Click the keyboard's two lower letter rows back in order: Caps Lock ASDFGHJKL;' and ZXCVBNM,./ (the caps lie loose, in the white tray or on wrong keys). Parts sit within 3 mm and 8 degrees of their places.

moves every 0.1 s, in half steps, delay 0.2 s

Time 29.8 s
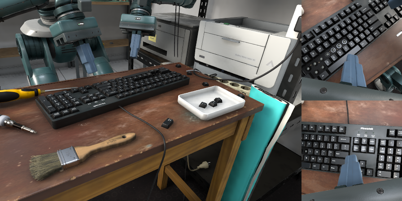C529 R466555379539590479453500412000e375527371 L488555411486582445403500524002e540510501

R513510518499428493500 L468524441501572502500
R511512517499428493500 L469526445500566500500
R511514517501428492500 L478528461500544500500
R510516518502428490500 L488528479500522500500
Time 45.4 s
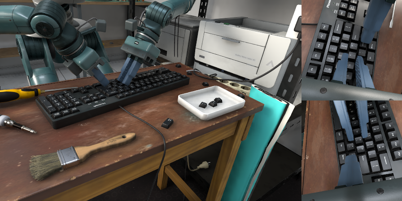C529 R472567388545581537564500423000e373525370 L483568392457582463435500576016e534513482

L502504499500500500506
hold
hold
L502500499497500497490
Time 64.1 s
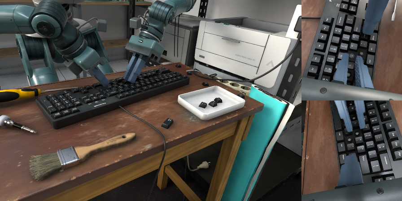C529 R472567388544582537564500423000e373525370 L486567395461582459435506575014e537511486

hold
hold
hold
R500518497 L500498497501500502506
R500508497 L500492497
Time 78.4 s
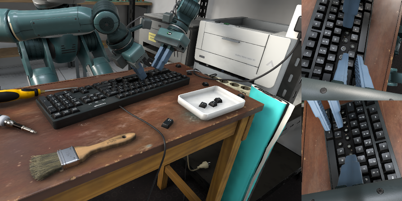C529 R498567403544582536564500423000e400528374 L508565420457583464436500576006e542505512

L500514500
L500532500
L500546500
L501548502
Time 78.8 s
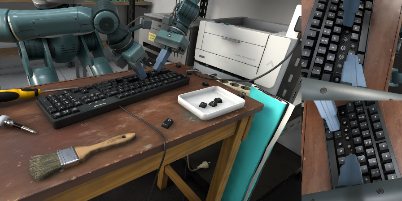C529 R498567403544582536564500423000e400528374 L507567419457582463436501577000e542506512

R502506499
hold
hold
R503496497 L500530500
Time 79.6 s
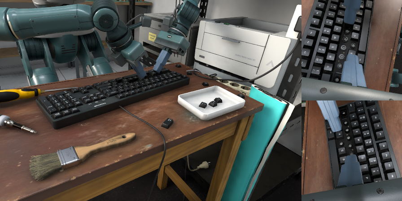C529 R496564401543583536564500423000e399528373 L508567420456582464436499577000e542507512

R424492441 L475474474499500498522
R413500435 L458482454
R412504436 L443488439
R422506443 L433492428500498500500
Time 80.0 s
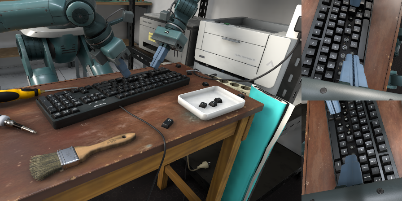C529 R479562389543583536564500423000e383524369 L501563412457582464436500577015e542506507

R436510452 L430494423
R456514467 L428496425e476504410
R472520479 L432498429
R487522490 L443500439
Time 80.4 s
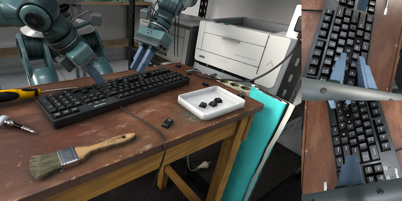C529 R468564380543583536564500423000e369521368 L487561398457583463435500576022e538508488

R496526498 L454504449
R500528500 L467510465
R503530500 L479514478
R500532500 L491512489
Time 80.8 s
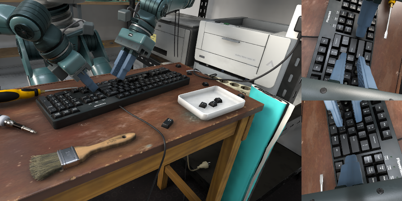C529 R466567379544582536564499423000e367522369 L476562387457583463435500576022e532509475

hold
hold
hold
hold
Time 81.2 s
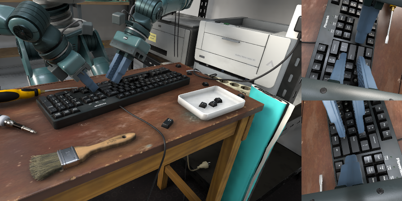C529 R466567379545582536564499423000e367522369 L476563386457582463435501576022e531510474

hold
L503502497
hold
L502502496
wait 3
L502514499
L501524502
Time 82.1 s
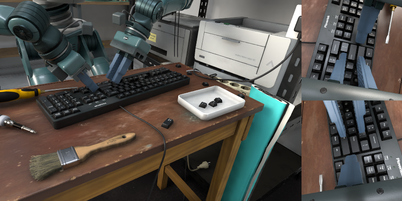C529 R466567379545582536564499423000e367522369 L476563386457582463435501576022e531510474

L501526502501498502500
L502520499
hold
hold
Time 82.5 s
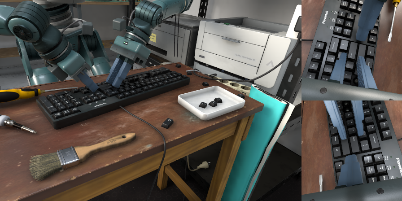C529 R466567379545582536564499423000e367522369 L476567386457582463434500575022e531512474

L502506499502500499497
hold
hold
hold
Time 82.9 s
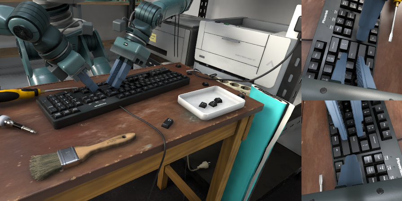C529 R466567379545582536564499423000e367522369 L476567386458583463434501576019e531512474

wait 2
L502504499
L502502499
hold
L502502499
L502502499501500502496
hold
L502504499500500500496
hold
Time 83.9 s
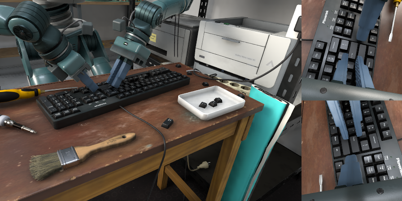C529 R466567379545582536564499423000e367522369 L476567386457582463434500576015e531512474

L502504499501500502496
hold
hold
L500500500497500497490
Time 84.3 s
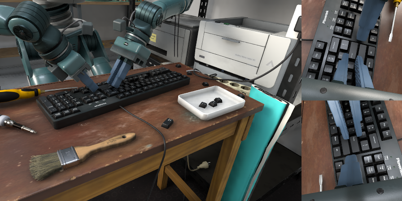C529 R466567379545582536564499423000e367522369 L476567386457582463434500576015e531512474

L500498500496500495500
L500496500495500494500
L500494500495500494500
L500494500495500497500
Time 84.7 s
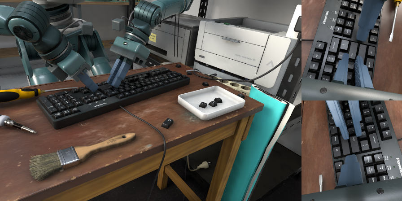C529 R466567379545582537564499423000e367522369 L476567386460583460434505575014e531512475

L502492499496502498500
hold
hold
hold
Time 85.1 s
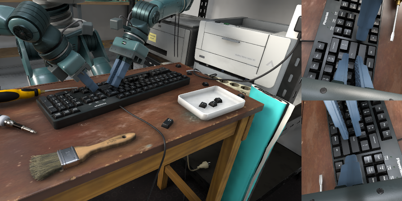C529 R466567379545582536564499423000e367522369 L476566386461582458435508576014e532511475

L500502497
R500530500 L500502497500500500506
R500520500 L500498497
R500508500 L502492499
R500506500 L502484506501500502500
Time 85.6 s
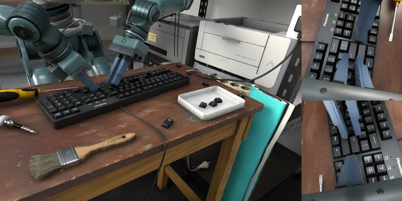C529 R466567379544582537564500423000e367522369 L476565386461582458435508576014e532511475

L504480515503500503500
L508484528507500505500
L510494536509500508500
L510506531508500506500
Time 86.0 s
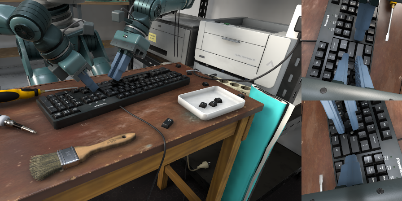C529 R466567379544582536564500423000e368522369 L477562391459583461435504576014e534509478

L506512519
L502510509501500502500
hold
hold
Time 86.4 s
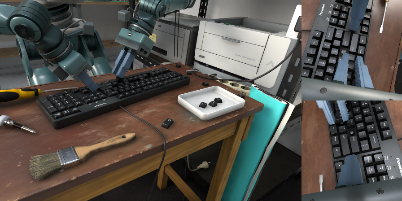C529 R466567379544582536564500423000e368522369 L478563394457582463435500576014e535510481

hold
L500502500
hold
L498502501
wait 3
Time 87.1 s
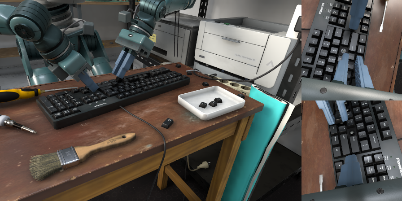C529 R466567379544582536564500423000e368522369 L478563394457582463435500576014e535510482

L500506500
L500512500500502500500
L502516499
L502516499
L500514500
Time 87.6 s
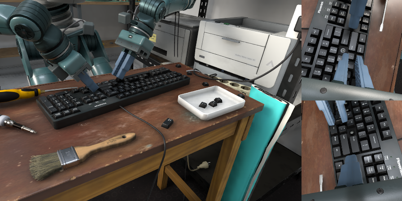C529 R466567379544582536564500423000e368522369 L478565394457582463435500576014e535511482

L499510498500500500510
L500506500500500500505
hold
hold
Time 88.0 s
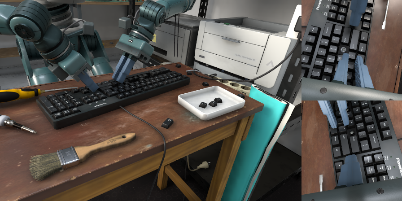C529 R466567379544582536564500423000e368522369 L478567394457582463435500576019e534512482

hold
L499498498
L499494498
L500490500
L500488500
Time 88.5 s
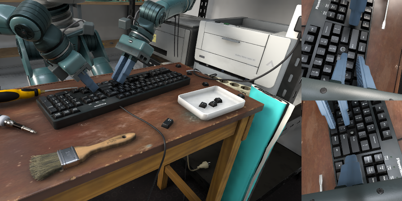C529 R466567379544582536564500423000e368522369 L478567394457582463435500576019e535512482

hold
hold
hold
L504502502500502500481
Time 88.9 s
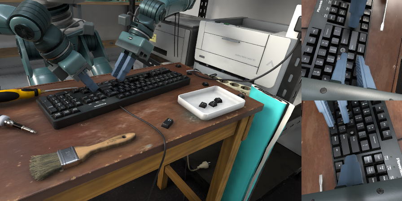C529 R466567379544582536564500423000e368522369 L478565394457582463435500576019e535511482

L505504503500506500500
L504506502
L500506500
L500510500
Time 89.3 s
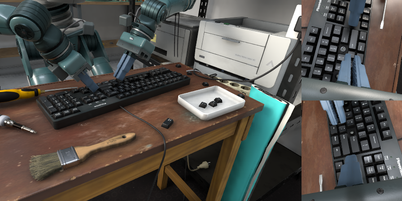C529 R466567379544582536564500423000e368522369 L479566395456582464437500578000e535511482

L500512500
L502508499500494500500
L502508499500490500500
L501528502502492499500
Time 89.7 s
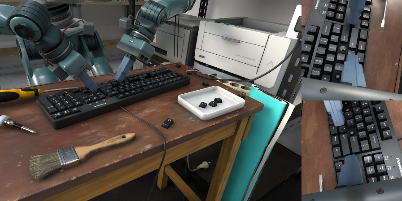C529 R466567379544582536564500423000e368522369 L479567395456582463436500577000e535512482

L501546502
L501548502
L501548502
hold
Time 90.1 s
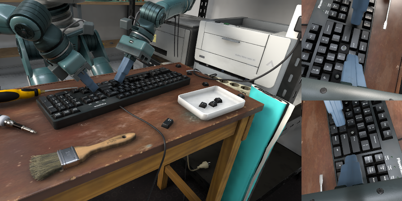C529 R466567379544583536564499423000e368522369 L479568395457581460434501575000e535513483

hold
R502516499 L501532502
R502526499 L501516502e501492492
R502530499 L500500500e502488493
L499488498504500499522e502492496
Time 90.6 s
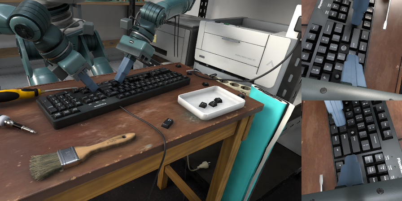C529 R466567379544582536564499423000e367522369 L479568395458582461434501575000e535512483

L494476492e501488489
L488476486501502502500
L486490483501504502500
L487504485
